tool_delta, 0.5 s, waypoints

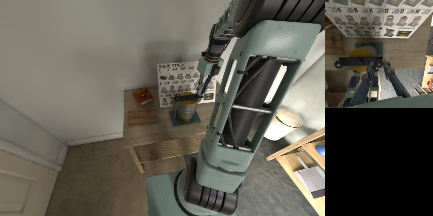R 219 457 514, 0 100 0, 91 0 41, 25. Base. Head -10 50. Camera 692, 0 77 64, 100 0 0

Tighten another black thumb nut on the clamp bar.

R500500500500500498521 B500500500
